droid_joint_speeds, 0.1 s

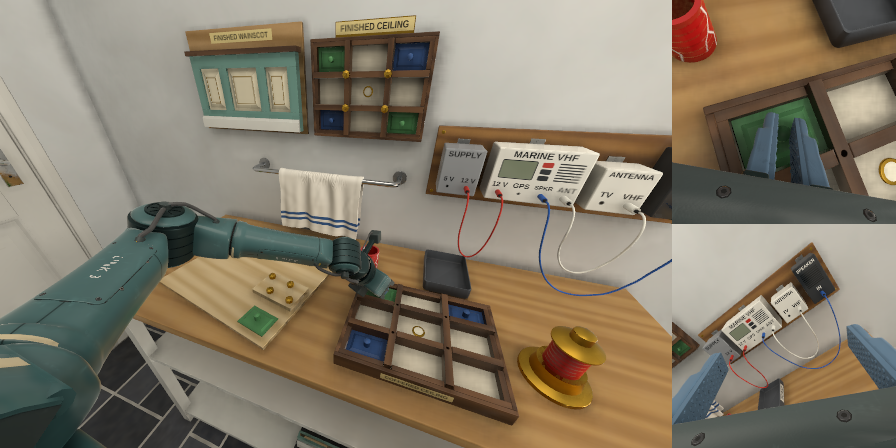R joints -17 52 76 139 -101 68 35, 345 -437 407, 100 4 -7, 1 -92 -40, 110. L joints 87 35 -105 95 -123 43 49, 583 84 53, 54 -30 -78, -48 -88 1, 13. Torso joints 299. Base. Head 21 30. Camera 114 32 503, 81 31 -50, 35 -94 0

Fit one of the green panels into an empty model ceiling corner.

[0.00, 0.00, 0.00, 0.00, 0.00, 0.00, 0.00, 0.00, -0.07, 0.00, -0.01, -0.04, -0.06, -0.04, 0.01, 1.00, 0.000, 0.000, 0.000, 0.00, 0.00, 0.00]
